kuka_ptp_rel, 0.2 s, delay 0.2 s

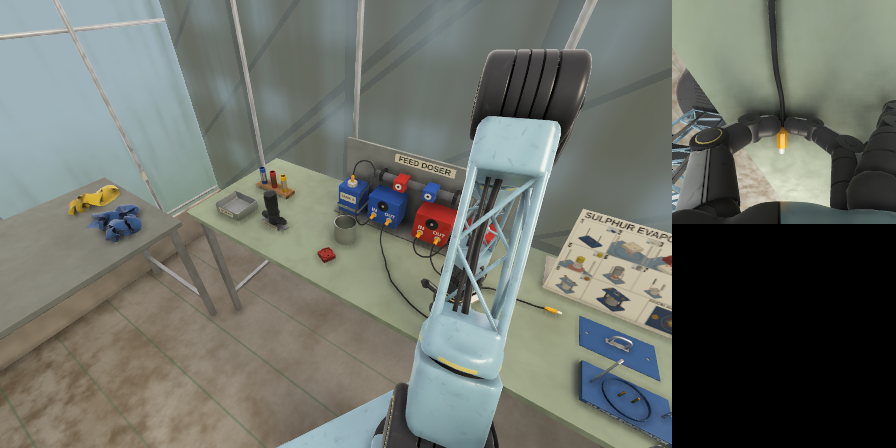R joints 42 33 -8 139 33 7 -3, 329 -323 853, 1 -3 -100, 20 -98 3, 3, tips 0 -16 157, 30 125 157, 0 10 160, -30 125 157. Torso joints 544. Base. Head -23 41. Camera 18 170 1704, 70 -30 -65, -39 -92 0

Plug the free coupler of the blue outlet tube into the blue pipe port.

PTP_REL {A1 -2.14, A2 -1.76, A3 -2.41, A4 0.12, A5 -0.82, A6 2.06, A7 0.88}
GRIP(0.0)
SET_thumb({thumb_x 0.0, thumb_y -3.2, thumb_z 3.1})
SET_index({index_x 0.0, index_y -6.4, index_z 4.8})
SET_middle({middle_x 0.0, middle_y 5.3, middle_z 7.0})
SET_ring({ring_x 0.0, ring_y -3.8, ring_z 2.2})
